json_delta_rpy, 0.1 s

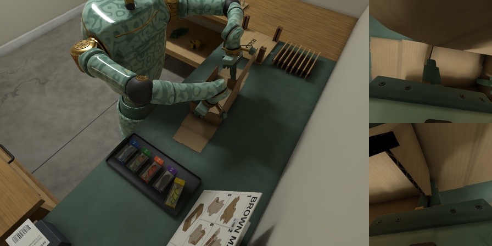R 493 -44 18, -36 -5 -93, 13 -99 0, 3. L 527 193 85, 27 -8 -96, 6 -99 10, 0. Base. Camera 817 -554 817, -35 45 -82, 79 62 0

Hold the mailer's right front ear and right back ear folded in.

{"right": {"grip": 0.00}, "left": {"position": {"x": -9.3, "y": 0.2, "z": 17.9}, "rotation": {"roll": 0.4, "pitch": 1.0, "yaw": 0.5}}}
